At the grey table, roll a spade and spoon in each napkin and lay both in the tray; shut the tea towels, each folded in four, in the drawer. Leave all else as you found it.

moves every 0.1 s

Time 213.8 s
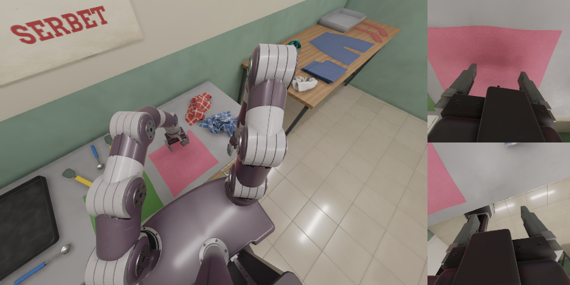C559 R532668340500600499586500550094e530544322 L450682354500600499587500550094e447575306 E470559

R500499499 L500499499
E509500
E531498
E562496
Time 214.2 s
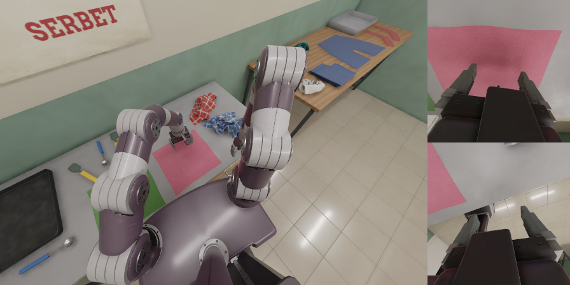C559 R539668337500600499590501544094e536544319 L459682357500600499590501544094e453575309 E474559

E594494
E621493
E638492
R499499499 L499499499 E644492
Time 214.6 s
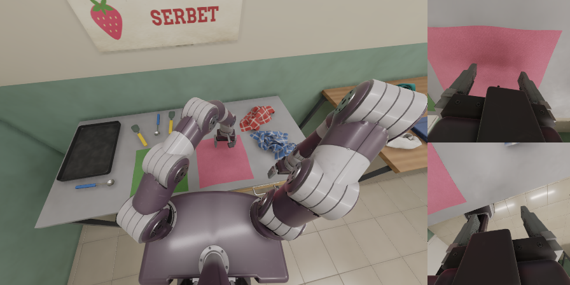C557 R586669303499600499600501493094e574544289 L527683360499600499600501493094e497575322 E504557

E636492
E617493
E587495
E552497
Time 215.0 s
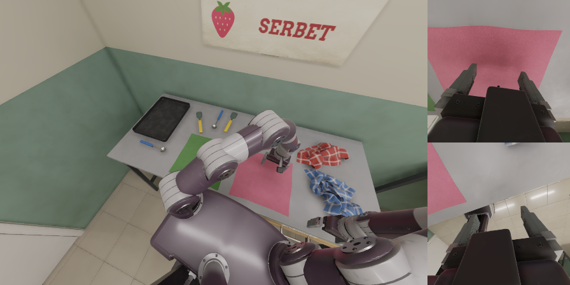C555 R609670253499600500585501447094e592545247 L584683332499600500585501447094e540576312 E532555

hold
hold
hold
hold
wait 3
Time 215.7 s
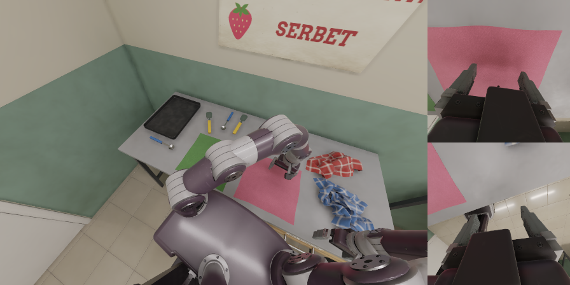C555 R610670248499600500582501443094e593545242 L589683328499600500582501442094e544576310 E535555

B502505502
B504515504
B507526507
B510536510
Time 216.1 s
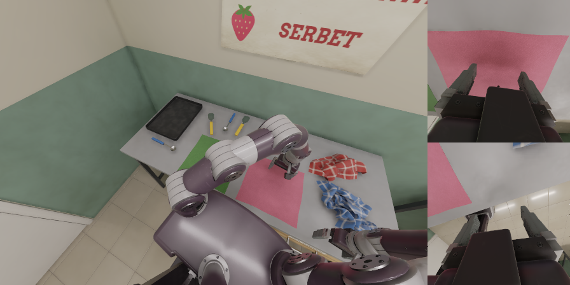C555 R609670249499600500582501443094e591545243 L588683329499600500582501442094e542576312 E535555

B513544512
B515550514
B516557516
B517561517
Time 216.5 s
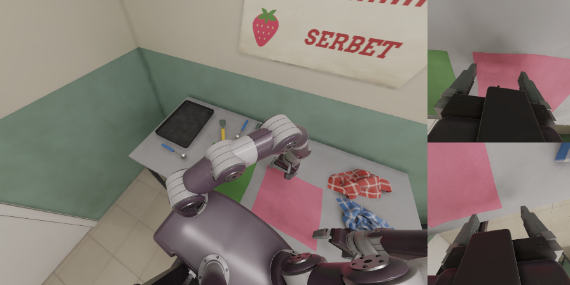C555 R610670248499600500582501443094e592545242 L588684328499600500582501442094e543576311 E535555

B518562518
B518563518
B517562517
B517559516
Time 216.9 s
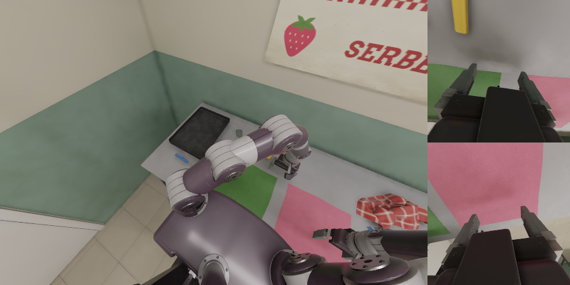C555 R610670247499600500582501443094e593545241 L589684327499600500582500442094e544576310 E535555

B515553515
B513547514
B511540512
B509530509
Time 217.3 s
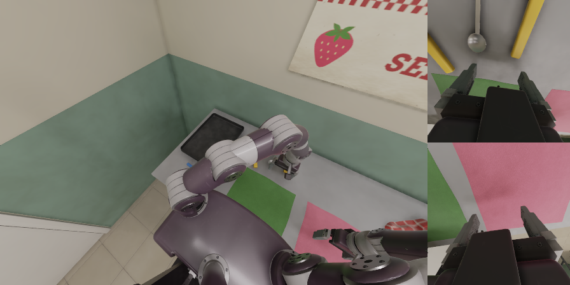C555 R611669247499600499582500443094e593545241 L589683327499600499582500442094e545576309 E535555

B506520505
B503510502
hold
hold
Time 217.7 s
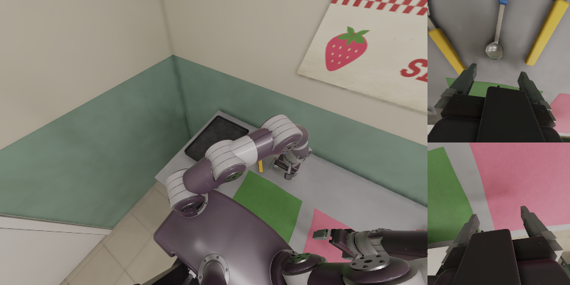C555 R610669247499600500582500443094e593545241 L589683327499600500582500442094e544576309 E535555

hold
hold
hold
hold
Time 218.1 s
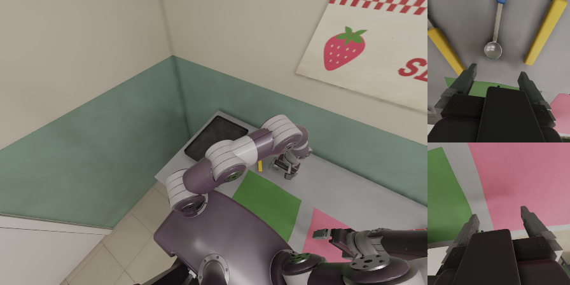C555 R610670247499600500582501443094e593545242 L589683327499600500582501442094e544576310 E535555

hold
hold
E496501
E476505
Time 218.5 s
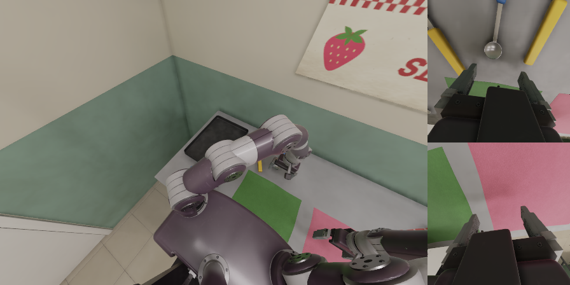C555 R610670248499600500582501443094e593545242 L589683328499600500582501443094e544576310 E535555

E446511
E414517
E395521
E395521
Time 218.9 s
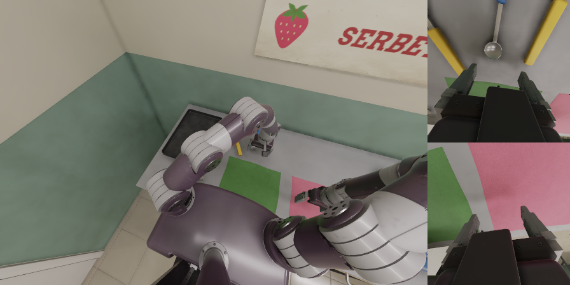C559 R600668282499600499595501470094e585544271 L555682351499600499595501470094e518575321 E517559

E415517
E448511
hold
hold
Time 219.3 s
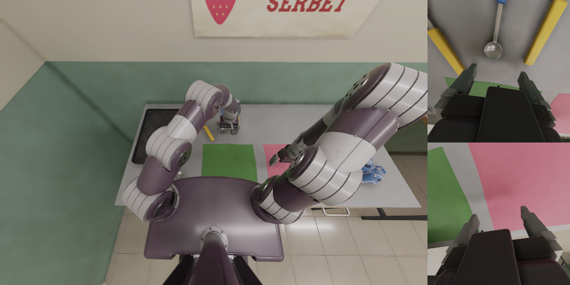C562 R582667309499600499600501499094e571543295 L519681363499600499600501499094e492574323 E501562

hold
hold
hold
hold
R495500506500500500496 L496499500500498500496
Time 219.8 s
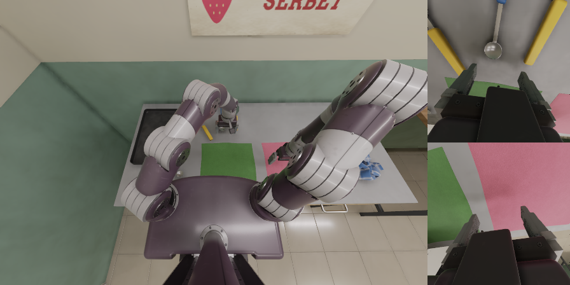C562 R581668311499600499600501500094e570543295 L518681364499600499600501500094e491574323 E500562

R491501514500501500492 L493499501500495500492
R487502521 L491499503500495500500
R484503525501500500496 L489499503500495500496
R481503531501500500500 L487498503500495500500
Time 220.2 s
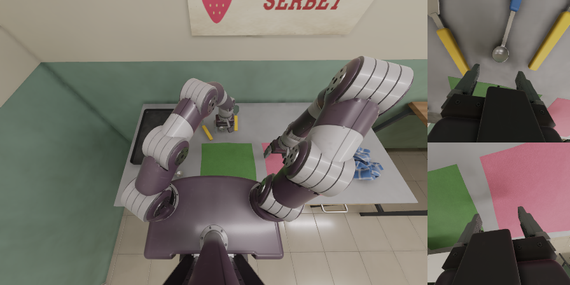C562 R576669321500600499600500499082e567544301 L514681365499600499600501508082e489573324 E500562

R480503534500501500496 L485498504501495500496
R478504538 L484498505501494500500
R476504540501501501496 L484498505500495500496
R474504542 L482498505500495500500
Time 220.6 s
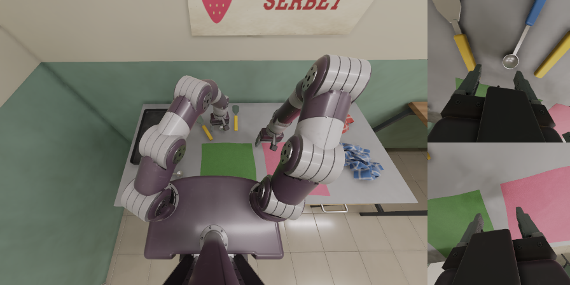C562 R566671338500600499600500497074e560549311 L507681367500600499599501516074e485572326 E500562

R474505544501500500496 L482498505500495500496
R473505546 L481498505500495500500
R473505547502501501496 L481499505500495500496
R473505546 L481499506500494500500
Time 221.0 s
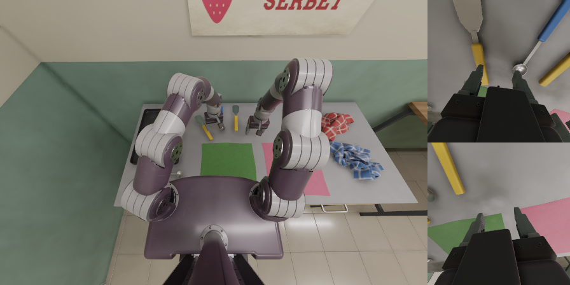C562 R555674358500600499600500496066e553556321 L499680370500600499597500524066e481571327 E500562

R474505544501500500496 L482498505500495500496
R475504543501500500500 L482498505500495500500
R476504542501501501496 L482498505501495500496
R478504539 L484498504501495500500
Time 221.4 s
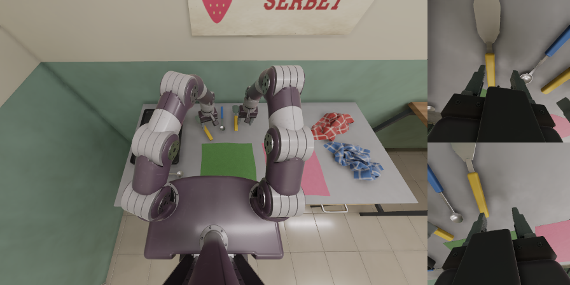C562 R545676377500600499600500495058e546566329 L492680373500600500595500531058e476570328 E500562

R480504536501501500496 L486498504500495500496
R481503532 L488499504500494501500
R484503528502500501496 L489499503500494501496
R488502522 L491499502500495500500
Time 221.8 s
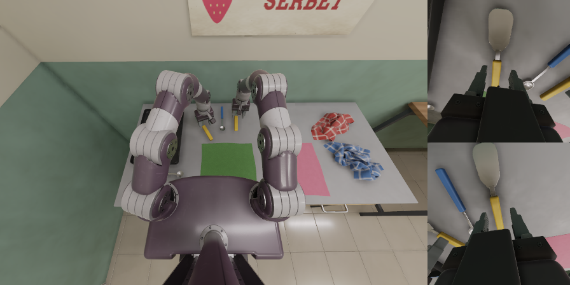C562 R537678390500600500600500495050e542576335 L487680375500600500592500540050e473570329 E500562

R491501517501501500500 L493498502500496500500
R494500509 L496498500500497500500
R498500503 L498499499
hold
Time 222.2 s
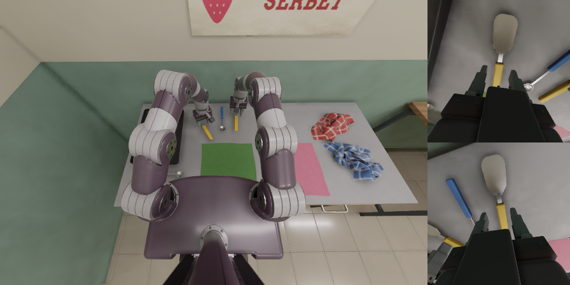C562 R535679394500600500600500494050e540581337 L485680375500600500590500543050e472570330 E500562

hold
hold
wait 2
R500498498 L500498498
hold
